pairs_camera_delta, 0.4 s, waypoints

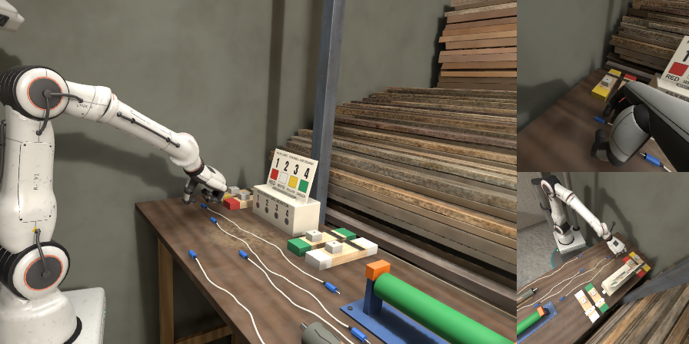R -206 107 1276, -31 79 53, 77 -12 63, 19, tips 24 38 155, 24 95 157, 9 62 105, -14 57 94, -31 55 84. Base. Camera 443, 5 -97 -24

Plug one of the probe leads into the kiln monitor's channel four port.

position x=+2 y=+3 z=+5 rotation rx=+0.0 ry=+1.5 rz=+0.5 grip=-1 thumb thumb_x=+0 thumb_y=+3 thumb_z=+0 index index_x=+0 index_y=-2 index_z=+0 middle middle_x=+0 middle_y=+0 middle_z=+0 ring ring_x=+0 ring_y=+0 ring_z=+1 little little_x=+1 little_y=+1 little_z=+0 | base forward=+0 left=+0 turn_left=+0.0
